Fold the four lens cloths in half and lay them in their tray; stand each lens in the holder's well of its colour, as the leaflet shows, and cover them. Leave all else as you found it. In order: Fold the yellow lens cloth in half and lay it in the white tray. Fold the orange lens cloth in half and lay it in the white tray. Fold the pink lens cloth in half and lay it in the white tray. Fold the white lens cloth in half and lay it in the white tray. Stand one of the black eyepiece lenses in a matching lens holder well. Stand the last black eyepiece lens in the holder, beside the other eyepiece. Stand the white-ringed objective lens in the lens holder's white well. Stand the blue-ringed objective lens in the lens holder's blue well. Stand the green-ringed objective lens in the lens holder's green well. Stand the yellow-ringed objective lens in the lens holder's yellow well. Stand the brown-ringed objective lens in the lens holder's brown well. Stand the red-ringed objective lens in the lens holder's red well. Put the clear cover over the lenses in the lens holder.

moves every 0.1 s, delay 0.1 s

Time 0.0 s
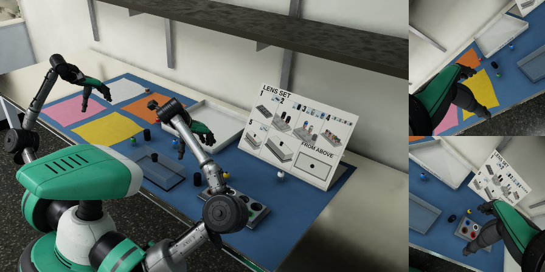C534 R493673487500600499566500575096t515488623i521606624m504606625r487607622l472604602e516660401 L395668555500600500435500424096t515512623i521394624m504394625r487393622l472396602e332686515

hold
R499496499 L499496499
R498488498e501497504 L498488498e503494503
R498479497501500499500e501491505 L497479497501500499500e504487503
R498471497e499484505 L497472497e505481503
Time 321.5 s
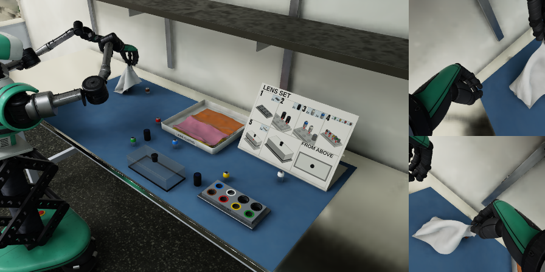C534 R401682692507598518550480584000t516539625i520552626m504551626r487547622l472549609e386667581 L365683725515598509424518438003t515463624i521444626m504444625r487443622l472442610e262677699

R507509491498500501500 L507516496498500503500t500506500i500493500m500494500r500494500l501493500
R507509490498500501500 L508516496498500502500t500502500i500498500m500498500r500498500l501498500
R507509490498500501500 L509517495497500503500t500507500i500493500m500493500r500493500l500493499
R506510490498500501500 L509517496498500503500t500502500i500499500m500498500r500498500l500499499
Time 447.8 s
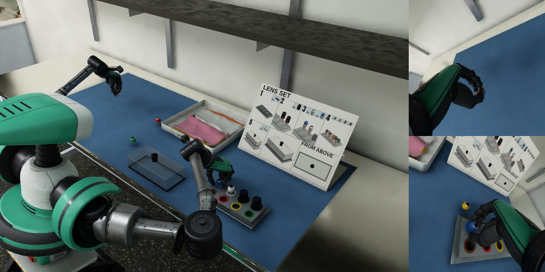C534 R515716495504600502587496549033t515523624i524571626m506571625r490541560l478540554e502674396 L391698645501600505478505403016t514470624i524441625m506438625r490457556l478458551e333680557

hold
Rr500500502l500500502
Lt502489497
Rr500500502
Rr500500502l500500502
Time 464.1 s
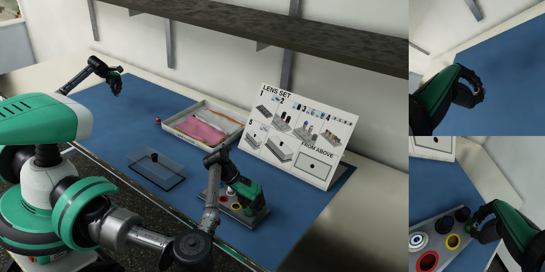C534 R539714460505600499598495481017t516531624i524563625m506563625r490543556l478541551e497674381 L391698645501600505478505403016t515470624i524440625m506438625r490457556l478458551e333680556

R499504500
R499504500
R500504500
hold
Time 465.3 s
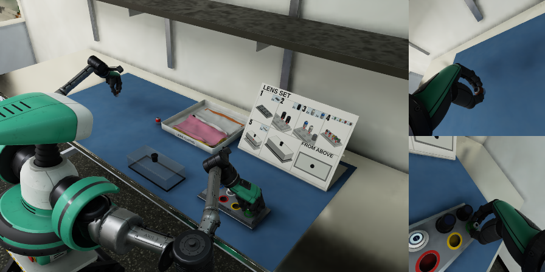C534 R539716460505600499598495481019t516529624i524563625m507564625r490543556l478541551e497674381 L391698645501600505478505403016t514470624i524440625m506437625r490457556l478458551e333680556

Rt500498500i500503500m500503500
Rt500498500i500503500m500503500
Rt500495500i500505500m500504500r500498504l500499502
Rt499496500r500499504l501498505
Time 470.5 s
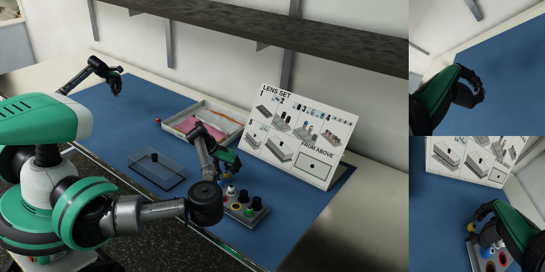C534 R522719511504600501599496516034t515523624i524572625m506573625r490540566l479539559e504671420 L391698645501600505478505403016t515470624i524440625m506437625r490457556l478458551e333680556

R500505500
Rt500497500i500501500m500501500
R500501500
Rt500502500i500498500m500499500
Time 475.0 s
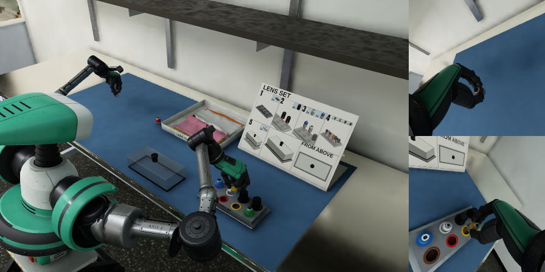C534 R528702471504600499599496486017t515530624i524562625m506563625r490543556l478542551e500670390 L391698645501600505478505403016t515470624i524440625m506437625r490457556l478458551e333680556

R503514495500501500500
R502514496
R501513498
R500511498
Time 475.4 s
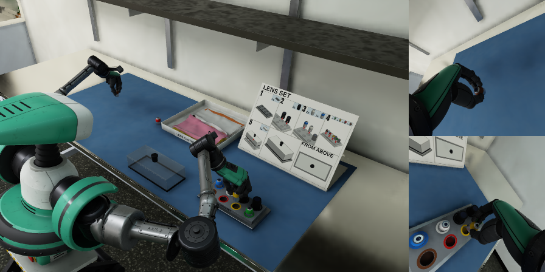C534 R529708469504600499599496485017t515530624i524562625m506563625r490543556l478542551e500671388 L391698645501600505478505403016t515470624i524440625m506437625r490457556l478458551e333680556

R500507499
hold
R500501500500501500500
hold
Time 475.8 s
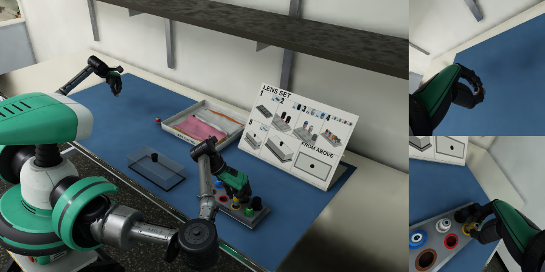C534 R529711469504600499599496485017t515530624i524562625m506563625r490543556l478542551e500672388 L391698645501600505478505403016t515470624i524440625m506437625r490457556l478458551e333680556

Rt500511497m500494497
hold
R500501500
R500503500
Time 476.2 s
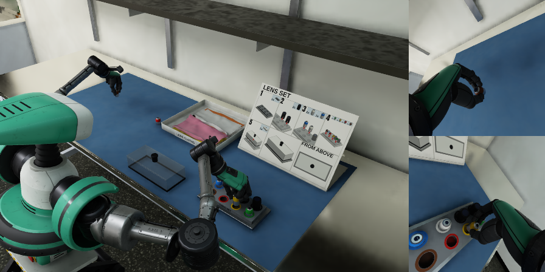C534 R529711469504600499599496484017t515530624i524561625m506563625r490543556l478542551e500672388 L391698645501600505478505403016t515470624i524440625m506437625r490457556l478458551e333680556

R500505500
R500505500
R500505499
R500505499
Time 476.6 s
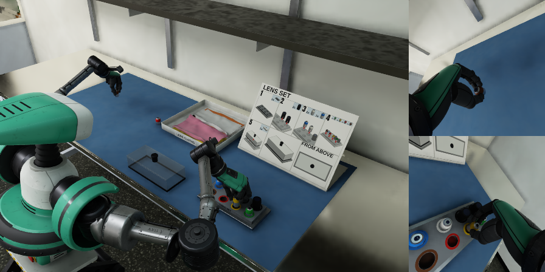C534 R529713469504600499599496484017t515530624i524561625m506563625r490543556l478542551e500672388 L391698645501600505478505403016t515470624i524440625m506437625r490457556l478458551e333680556

R499506499
R499506500
R500505500
R500504500
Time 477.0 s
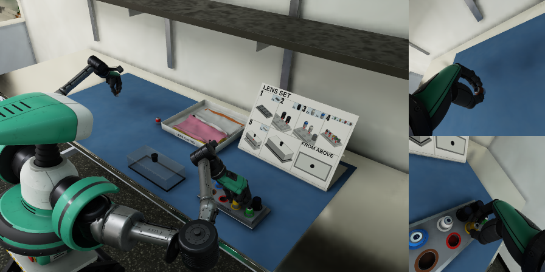C534 R529716469504600499599496484017t515530624i524561625m506563625r490543556l478542551e500673388 L391698645501600505478505403016t515470624i524440625m506437625r490457556l478458551e333680556

R500504500
R500503500
R500502500
hold
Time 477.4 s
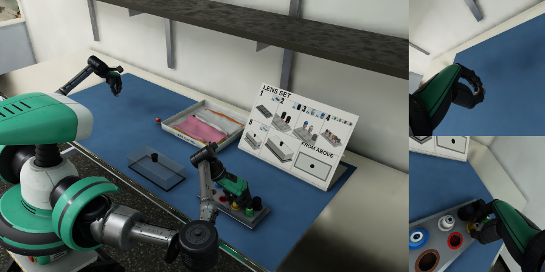C534 R529717469504600499599496484017t515530624i524561625m506563625r490543556l478542551e500673388 L391698645501600505478505403016t515470624i524440625m506437625r490457556l478458551e333680556

hold
R500499499t500508498i499496499m500496498
Rt500503500i500499500m500498500
Rt500499500i500501500m500501500
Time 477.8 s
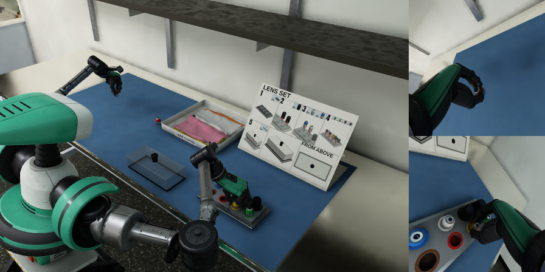C534 R529717469504600499599496484018t515530625i524562625m506563625r490543556l478542551e500673388 L391698645501600505478505403016t515470624i524440625m506437625r490457556l478458551e333680556

R500499500t500499500i500501500m500501500
Rt500498500i500502500m500502500
Rt500498500i500503500m500502500
Rt500495500i500505500m500505500r500499501l500499501
Ri500505500m500504500r500497503l500500503
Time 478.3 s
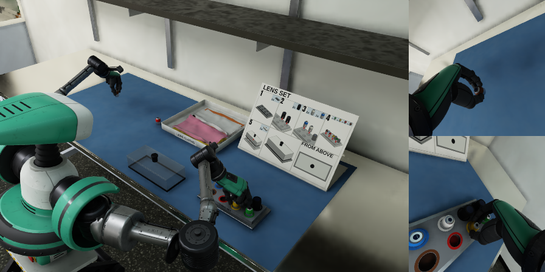C534 R529717469504600499599496484023t515527625i524565625m506566625r490543556l478542551e500673388 L391698645501600505478505403016t515470624i524440625m506437625r490457556l478458551e333680556

Rr500498506l500499503
Rt500499500i500502500r500499504l501498506
Rr500500503
Rr500501504l500500503
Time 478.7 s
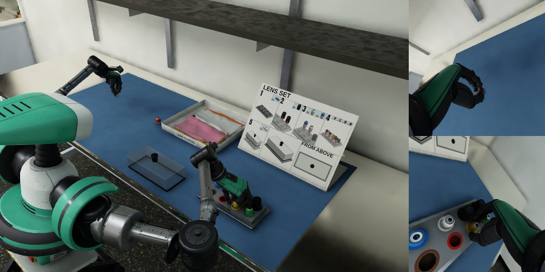C534 R529717469504600499599496484031t515523625i524569625m506569625r490540561l478539557e500673388 L391698645501600505478505403016t515470624i524440625m506437625r490457556l478458551e333680556

Rl500500502
Rr500500502
Rr500500502
Rl501500501
Rr500500501
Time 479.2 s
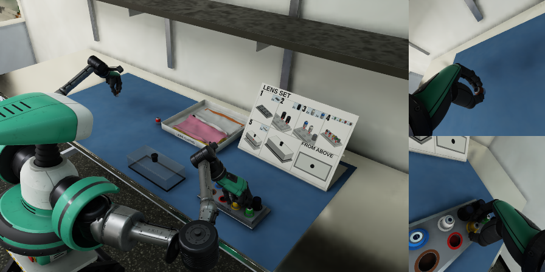C534 R529717469504600499599496484031t515523625i524570625m506569625r490541566l479539560e500673388 L391698645501600505478505403016t515470624i524440625m506437625r490457556l478458551e333680556

R500498500 L502499497500501500500
R500496499 L505499493500502500500
R500493499 L508499489500503500500
R499490499 L510499486500503500500
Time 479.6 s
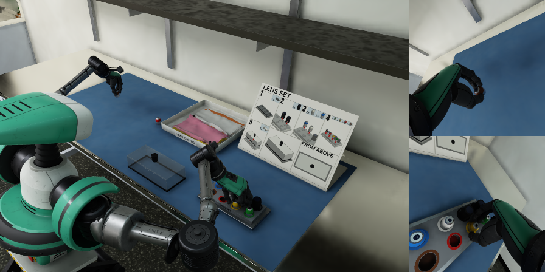C534 R529715469504600499599496484031t515523625i524570625m506569625r490540566l479539560e500673387 L393698642501600505475505403016t515470624i524440625m506437625r490457556l478458551e332681556

R499489500 L512498484500504500500
R500488500 L513498483500505500500
R500487500m500501500 L514499482500505500500
R500486500e500493500 L515499480499505500500
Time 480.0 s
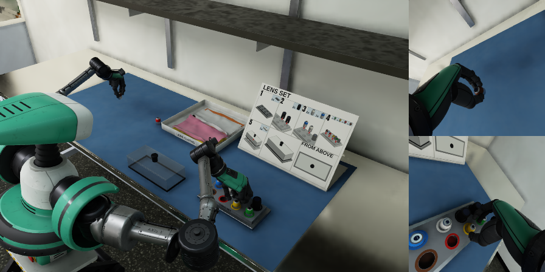C534 R529711469504600499599496484031t515523625i524570625m506570625r490540566l479539560e500672388 L398698636501600506470506405016t515470624i524440625m506437625r490457556l478458551e331682556

R500485499i500501500m500501500 L516498479499506500500
R502484499500499500500 L517498477500506500500
R505484496t500498500i500502500m500502500 L518500476500507500500
R512483492500497500500i500502500 L519499475500507500500
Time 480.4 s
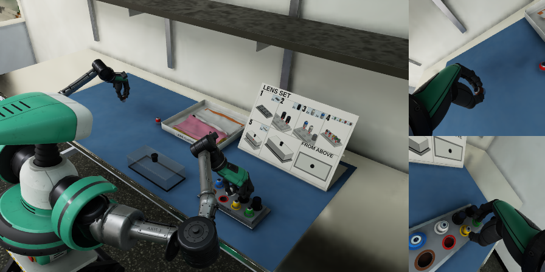C534 R530705468504600499599496485033t515523625i524571625m506571625r490540566l479539560e500670388 L405698627502600505462505408016t515470624i524440625m506438625r490457556l478458551e330683555

R517483487500497500500t500497500i500503500m500503500 L520498474499507500500
R520485485500496500500 L521498473499507500500
R521488484500495499500t500497500i500502500m500502500 L522499472500508500500
R523490484500495499500 L522500471500508500500e502499501
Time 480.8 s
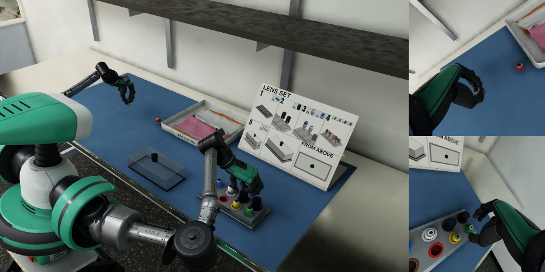C534 R539699462504600499600496492039t515520625i524574625m506574625r490540566l479539560e498670383 L414698615502600505451505413016t515470624i524440625m506438625r490457556l478458551e330684555

R523491484501495500500i500502500m500502500 L523499469499508500500
R524492483501495500500i500501500m500501500 L523498469499508500500
R525493482500494500500t501499500i500501500m500501500 L525499468500509500500
R525494482500494499500i500501500m500501500 L525499467500509500500
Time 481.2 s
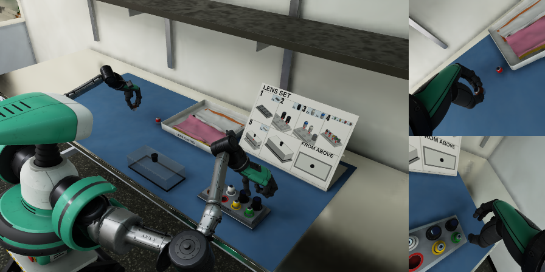C534 R549696456504600500600496500042t515519625i524575625m506575625r490540566l479539560e495671378 L424698602502600505441505419016t515470624i524440625m506438625r490457556l478458551e332684556

R525494482500494499500t500498500 L525500467499509500500
R525495481500494499500i500501500m500501500 L526499466499510500500
R525496482500495500500i500501500m500501500 L526500466500510500500
R524497483500495500500 L527499465500510500500
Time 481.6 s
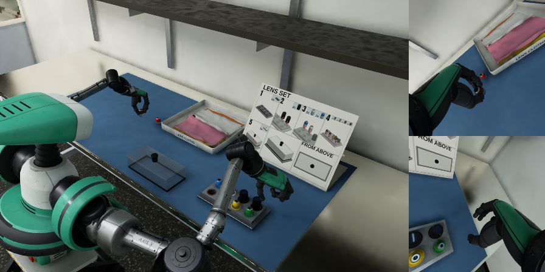C534 R559694448504600500600496507045t515517625i524577625m506577625r490540566l479539560e494672375 L434698588503600504431505428016t515470624i524440625m506438625r490457556l478458551e337685557

R523497484500495499500 L527500465499510500500e516499502
R521498485501495499500 L527499464499510500500
R518498487501496499500 L527499464500510500500
R515499488500496500500 L528499463500510499500
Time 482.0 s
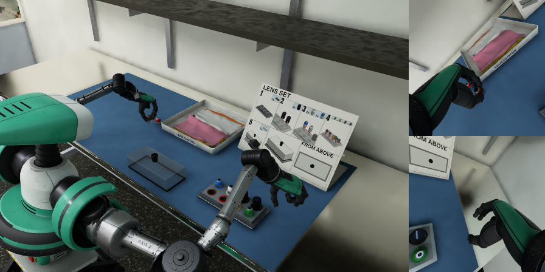C534 R566693443504600501599496513045t515517625i524577625m506577625r490540566l479539560e493673373 L444698576503600503423504437016t515470624i524440625m506438625r490457556l478458551e345685557

R511499491 L528500462499510499500
L529500461499510500500
L530500460499511500500
R499500500500500499500 L532499458500512500500
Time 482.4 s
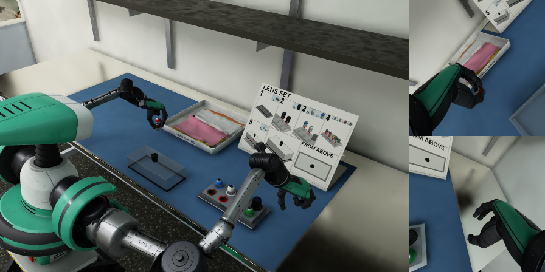C534 R569693441504600501599496516045t515517625i524577625m506577625r490540566l479539560e493673373 L457698558503600502413504450016t515470624i524440625m506438625r490457556l478458551e355686557

L533500456500513500500
R500500500 L534500454500513500500e533497493
L534501454500514500500
L534500454499514500500
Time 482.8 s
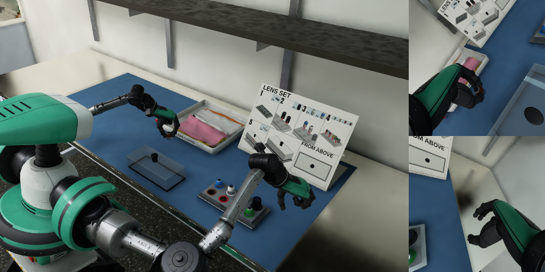C534 R569693441505600501599495516045t515517625i524577625m506577625r490540566l479539560e493673373 L471698539503600502406503467016t515470624i524440625m506438625r490457556l478458551e369686554

L534501453499514500500
L534501454500513499500
L533501455500513499500
L531501457500512499500
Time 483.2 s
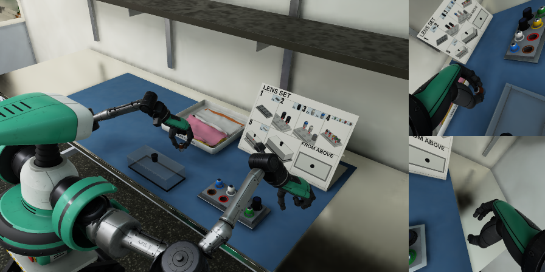C534 R569693441505600500599495516045t515517625i524577625m506577625r490540566l479539560e493673373 L484699521503600501401503485016t515470624i524440625m506438625r490457556l478458551e384685547

L529501459499511500500
L528501461500511500500e528493480
L526501463500510500500
L524502466500509499500
